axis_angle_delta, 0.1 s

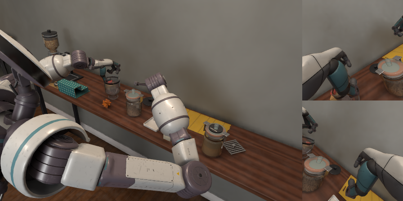R 795 -129 206, 32 21 -92, 90 25 37, 30, tips 25 23 133, 24 93 135, 9 54 93. L 792 191 217, 35 -19 -92, -91 17 -39, 29, tips 24 -24 133, 24 -92 135, 9 -54 93. Base. Camera -145 -691 834, 72 46 -53, 55 -84 2

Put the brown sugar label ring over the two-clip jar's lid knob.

right position: -1.9 -2.7 1.8; rotation: -0.48 0.83 -0.28 9.6; thumb: 0.0 0.0 0.0; index: 0.0 0.0 0.0; middle: 0.0 0.0 0.0
left position: -1.4 2.7 0.9; rotation: 0.41 0.86 0.30 10.1; gripper: 2.8; thumb: 0.0 0.0 0.0; index: 0.0 0.0 0.0; middle: 0.0 -0.1 0.0
base: 0.0 0.0 0.0
